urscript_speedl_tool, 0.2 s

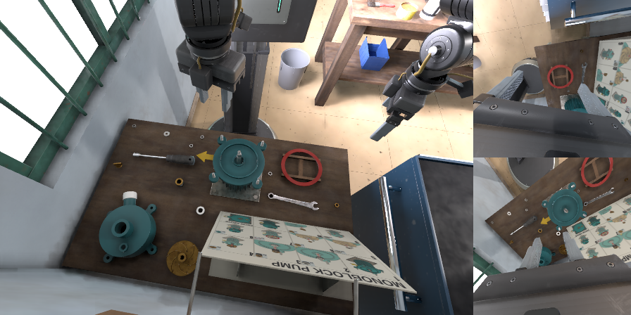R -41 376 322, 0 100 1, 90 1 -44, 43. L 377 464 343, 0 100 0, -51 0 -86, 110. Base. Camera 758, 1 89 45, 100 -1 0

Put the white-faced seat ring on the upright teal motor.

speedl(in_tool([-0.110, 0.004, 0.203, 0.00, -0.01, 0.69]), a=5) # right
rq_move(156) # right
speedl(in_tool([0.000, 0.000, 0.000, 0.00, 0.00, 0.00]), a=5) # left
rq_move(0) # left
set_base([0.000, 0.000, 0.00])
